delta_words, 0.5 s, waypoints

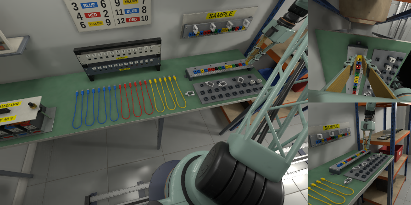R 679 645 782, -25 97 -6, 21 0 -98, 20. Base. Camera 1579, 0 84 55, 100 0 0

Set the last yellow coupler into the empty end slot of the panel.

R down 13 tipaway 0 close 7 B500500500
